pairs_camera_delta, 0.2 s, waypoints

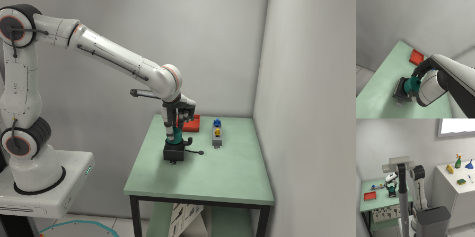R -16 52 1043, 2 88 47, 28 -46 84, 46, tips 21 32 176, 34 100 177, 8 100 177, -14 61 79, -31 60 72. Camera 1465, -1 -88 -47

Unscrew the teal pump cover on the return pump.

position x=+0 y=-1 z=+0 rotation rx=-0.5 ry=-22.1 rz=-11.1 grip=-15 thumb thumb_x=+3 thumb_y=+29 thumb_z=-7 index index_x=-2 index_y=-15 index_z=-4 middle middle_x=+1 middle_y=-17 middle_z=-5 ring ring_x=+0 ring_y=+0 ring_z=+0 little little_x=+1 little_y=+0 little_z=+0
